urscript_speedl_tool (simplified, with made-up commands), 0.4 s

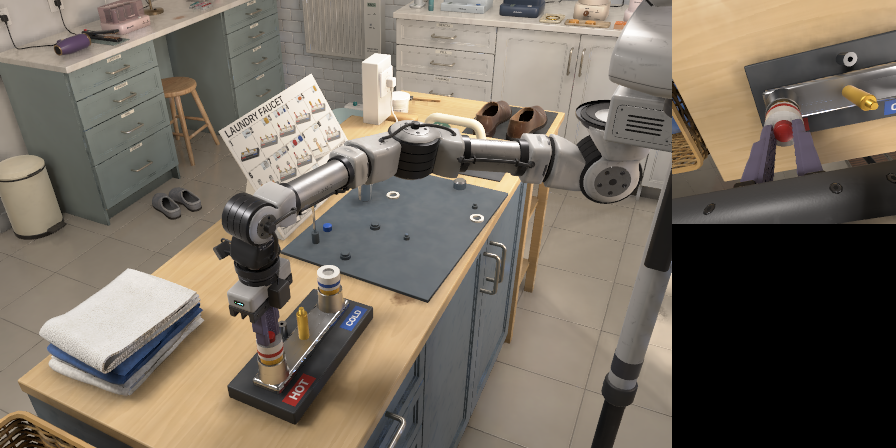R -149 695 765, 0 100 1, 47 -1 88, 19. Base. Camera 838, -3 54 84, 100 5 0

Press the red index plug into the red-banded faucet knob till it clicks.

speedl(in_tool([0.001, 0.000, -0.024, 0.00, 0.00, 0.00]), a=5)
rq_move(176)
set_base([0.000, 0.000, 0.000])
